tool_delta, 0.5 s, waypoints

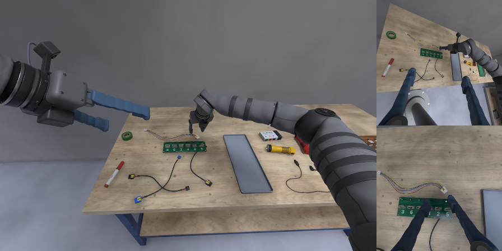R 45 503 589, -10 90 42, 97 0 23, 46. L -163 217 292, 41 73 54, 91 -40 -15, 124. Camera 618, 0 63 78, 100 0 0

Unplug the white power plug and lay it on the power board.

R500500487500501500500 L500500500500500500500
